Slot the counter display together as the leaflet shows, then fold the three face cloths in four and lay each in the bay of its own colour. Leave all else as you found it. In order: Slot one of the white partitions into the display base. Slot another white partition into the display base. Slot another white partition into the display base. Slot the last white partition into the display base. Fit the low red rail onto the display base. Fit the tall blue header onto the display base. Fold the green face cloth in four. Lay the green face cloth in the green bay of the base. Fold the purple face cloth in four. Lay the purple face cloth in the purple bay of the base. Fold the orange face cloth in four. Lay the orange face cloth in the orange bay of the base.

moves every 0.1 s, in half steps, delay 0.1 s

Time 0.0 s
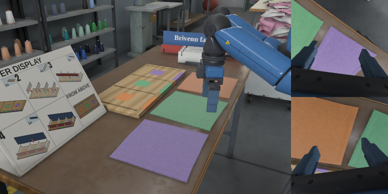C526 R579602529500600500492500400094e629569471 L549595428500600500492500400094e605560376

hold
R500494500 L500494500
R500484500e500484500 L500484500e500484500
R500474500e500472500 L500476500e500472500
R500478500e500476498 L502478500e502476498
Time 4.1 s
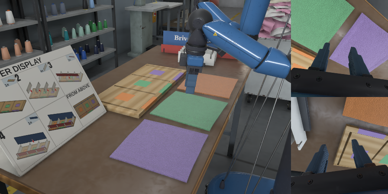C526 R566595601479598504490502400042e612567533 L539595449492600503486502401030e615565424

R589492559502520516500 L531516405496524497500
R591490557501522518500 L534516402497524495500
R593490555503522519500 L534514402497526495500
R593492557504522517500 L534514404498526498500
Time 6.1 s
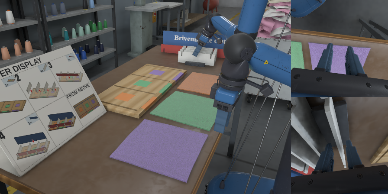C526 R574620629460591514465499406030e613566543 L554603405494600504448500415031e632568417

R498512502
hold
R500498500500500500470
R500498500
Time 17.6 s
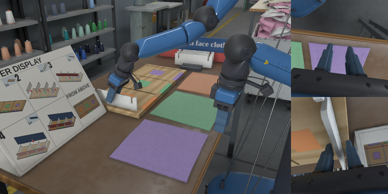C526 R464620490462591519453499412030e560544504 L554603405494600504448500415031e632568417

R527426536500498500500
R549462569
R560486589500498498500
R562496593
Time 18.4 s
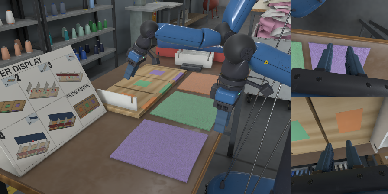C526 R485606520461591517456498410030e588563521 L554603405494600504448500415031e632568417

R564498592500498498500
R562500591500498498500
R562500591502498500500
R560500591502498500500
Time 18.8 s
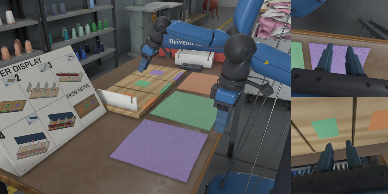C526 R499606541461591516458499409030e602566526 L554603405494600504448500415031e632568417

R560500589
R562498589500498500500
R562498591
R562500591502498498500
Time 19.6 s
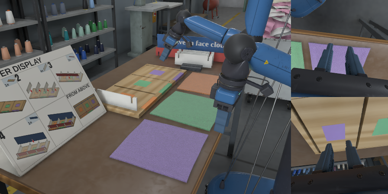C526 R527605581460591515461499408030e614567526 L554603405494600504448500415031e632568417

R576500579502498498500
R580500576502498498500
R583500572500498500500
R585500568
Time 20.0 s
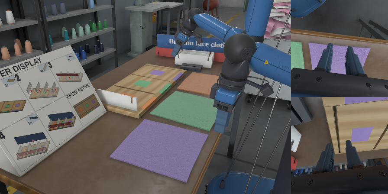C526 R544605598460590515463499407030e615567527 L554603405494600504448500415031e632568417

R586500564500498498500
R588500563
R590500565500498498500
R583502560
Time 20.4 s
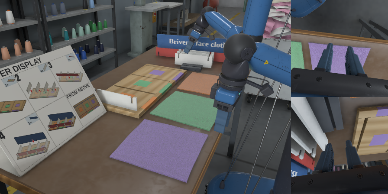C526 R563605612460590513465498406030e615567532 L554603405494600504448500415031e632568417

R549500537
R516500512
hold
hold
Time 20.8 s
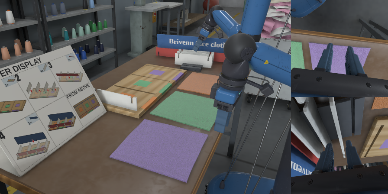C526 R573606619460591513466498406030e615567535 L554602405494600504448500415031e632568417

hold
hold
R492530503502498500500
R483560504
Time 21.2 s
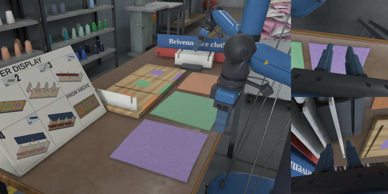C526 R572606619460591514466499406030e614567534 L554603405494600504448500415031e632568417

R479570503
R481562503
R490538503
hold
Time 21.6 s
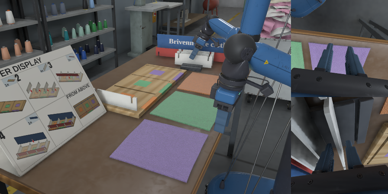C526 R568620620460591513466499406030e614567535 L554603405494600504448500415031e632568417

hold
R502498498500500500470
hold
hold
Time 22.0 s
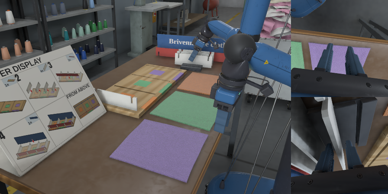C526 R568621620460591514466499406030e614567535 L554603405494600504448500415031e632568417

hold
hold
R500500500
hold
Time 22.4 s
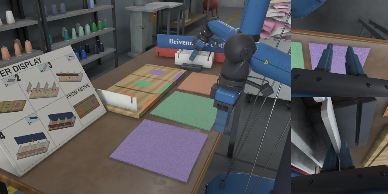C526 R568621620460591514466499406010e614567535 L554603405494600504448500415031e632568417

hold
R500476500
R498450500
R494424497
R487412490
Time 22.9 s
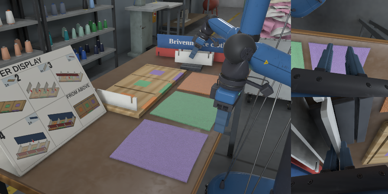C526 R568614620460591514466499406010e614567535 L554603405494600504448500415031e632568417

R460438466500502500500
R431476442500504502500
R419496432502504502500
R419500430
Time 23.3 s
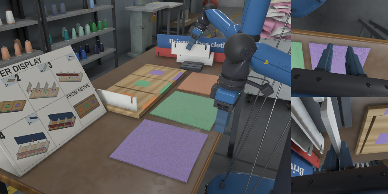C526 R557603611460590515464500407010e614567530 L554603405494600504448500415031e632568417

R419500428500502502500
R421502428500504502500
R425502427500504502500
R426502423499504504500
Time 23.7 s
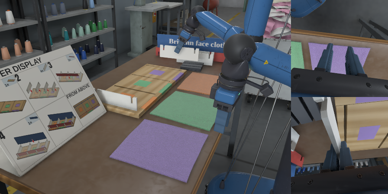C526 R539603595460590517461501408010e615567527 L554603405494600504448500415031e632568417

R428502421
R430502420500504502500
R433502418500504502500
R435502416500504502500
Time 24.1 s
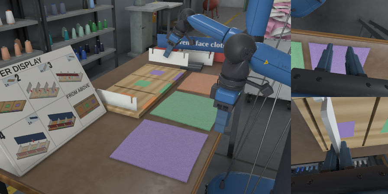C526 R524604577460590519458500409010e614567526 L554603405494600504448500415031e632568417

R437500417
R437500417500502502500
R437500415500504502500
R437502415500504502500
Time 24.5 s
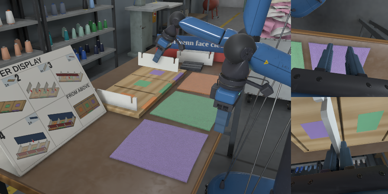C526 R509604559459589520456500410010e608567526 L554603405494600504448500415031e632568417

R437504417500504502500
R437508419
R439516427
R445522434
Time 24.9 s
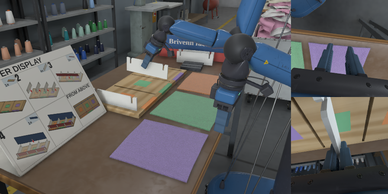C526 R495606541459589522453500411010e597565524 L554603405494600504448500415031e632568417

R448526438
R451528445
R470516468
R491504489
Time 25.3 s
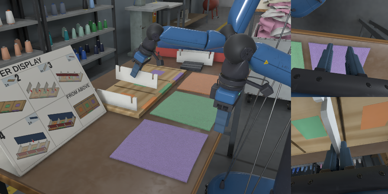C526 R484612528459589522454500411010e587563522 L554603405494600504448500415031e632568417

hold
R502498502
hold
hold
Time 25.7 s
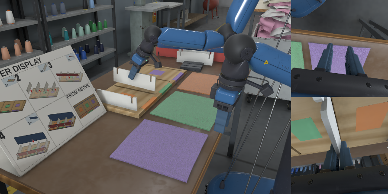C526 R484612527459589521454500411010e587563522 L554603405494600504448500415031e632568417

R500514500
R500526502500502500500
R502522502
R502512500
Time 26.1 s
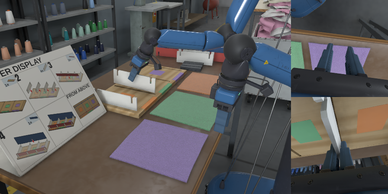C526 R484615528459589522453500412010e587562522 L554603405494600504448500415031e632568417

R504508499
R506508497
R505510497
R502512500498500498500
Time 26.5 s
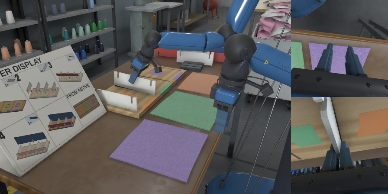C526 R484618527459589522453500412010e588563522 L554603405494600504448500415031e632568417

R500514502497500494500
R497516504497500494500
R498510502499500496500
hold
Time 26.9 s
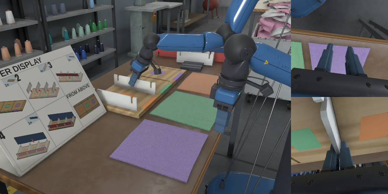C526 R484621528462591520453500412010e585562522 L554603405494600504448500415031e632567417

hold
R500502500500500500520
hold
hold
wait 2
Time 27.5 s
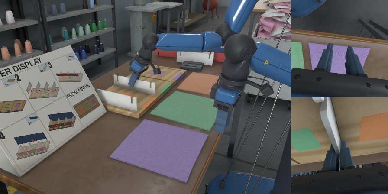C526 R484621528463591520453500412021e585562522 L554603405494600504448500415031e632568417

hold
hold
R502498500
hold
hold
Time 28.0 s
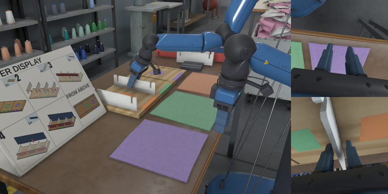C526 R484621528462590520453500412030e585562522 L554603405494600504448500415031e632568417

hold
R500456500
R503416505
R524426530
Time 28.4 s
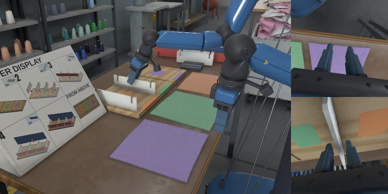C526 R484614528462590520453500412030e586562522 L554603405494600504448500415031e632568417

R548458559500498498500
R560482577500496500500
R563494583500496500500
R565498584
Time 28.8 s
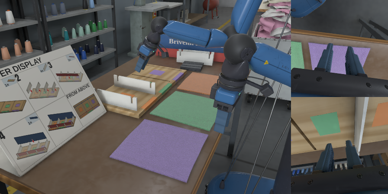C526 R496606543462591519455500410030e597565526 L554603405494600504448500415031e632568417

R565498582502498500500
R565498582502496500500
R563498581
R563498581500498498500
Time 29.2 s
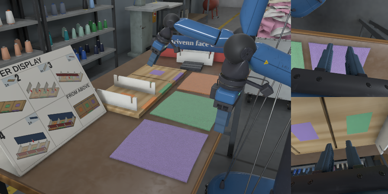C526 R510606561461590518458500409030e608567527 L554603405494600504448500415031e632568417

R565498582500496498500
R565498582
R566498580502498500500
R568498578502496500500
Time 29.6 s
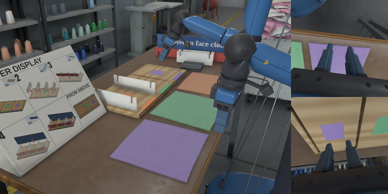C526 R525605580461591517460500408030e614567526 L554603405494600504448500415031e632568417

R570498576
R570498576500498500500
R572500575
R575500573500498498500
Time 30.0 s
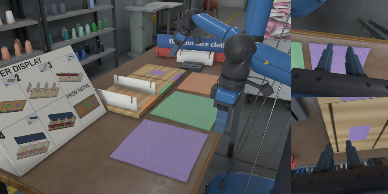C526 R541605596460590516462499407030e615567527 L554603405494600504448500415031e632568417

R577500571
R577500569
R577500569502498498500
R577500569
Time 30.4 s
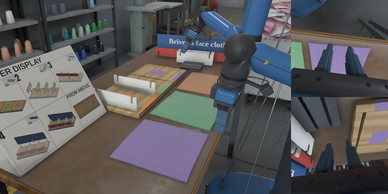C526 R558605612460590515464500407030e614567531 L554603405494600504448500415031e632568417

R579500570
R579500570500498500500
R572500564
R545500539
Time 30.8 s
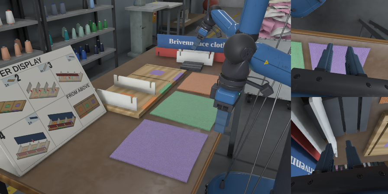C526 R575605627460590515465500406030e614566541 L554603405494600504448500415031e632568417

hold
hold
R498498498
hold
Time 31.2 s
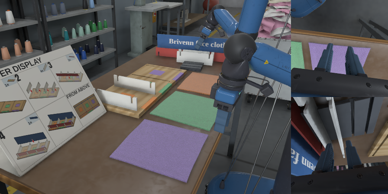C526 R577605628460590515465500406030e614566542 L554603405494600504448500415031e632568417

hold
R489530505
R479560507
R477572509498498500500
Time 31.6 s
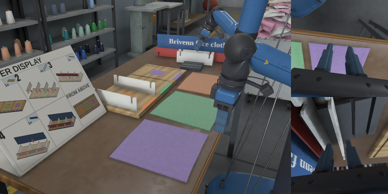C526 R575612629460590515465500406030e614566542 L554603405494600504448500415031e632568417

R479566509
R487538504
hold
R502500500
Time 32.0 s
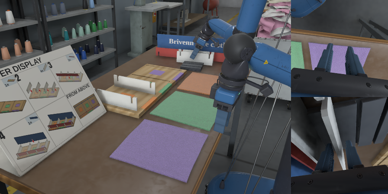C526 R572621630460591514466499406030e613565544 L554603405494600504448500415031e632568417

R502500500500500500470
hold
hold
hold
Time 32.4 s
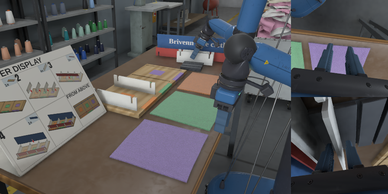C526 R572621630460591514466499406024e613565544 L554603405494600504448500415031e632568417

hold
hold
hold
hold
R500476500
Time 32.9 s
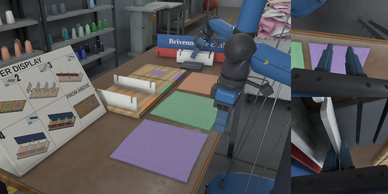C526 R572621630460591514466499406010e613565544 L554603405494600504448500415031e632568417

R498448500
R496424497
R491416491
R468440467500502500500
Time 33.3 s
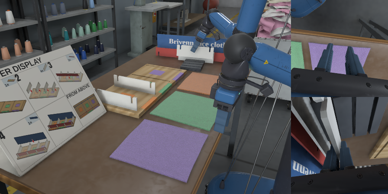C526 R571606629460591514466500406010e612565544 L554603405494600504448500415031e632568417

R441472445500504500500
R428492434500506502500
R427500431
R429502432502504502500
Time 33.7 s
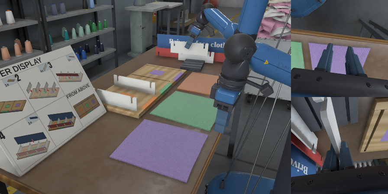C526 R557603616461591516462500407010e612567536 L554603405494600504448500415031e632568417

R429502432502504502500
R429502432499504504500
R429502432499504504500
R429500432502504502500
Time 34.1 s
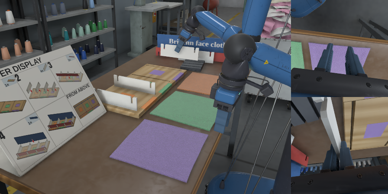C526 R541603601460590518459500409010e613567529 L554603405494600504448500415031e632568417

R429502432500504502500
R429502432500504502500
R428502434500504502500
R429504432500504502500
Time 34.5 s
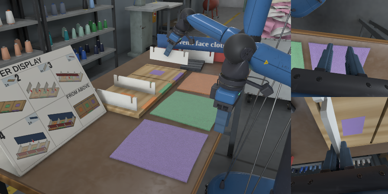C526 R525604586460589520456500410010e612567528 L554603405494600504448500415031e632568417

R430506434500504502500
R436514439500504502500
R441522443
R445530446
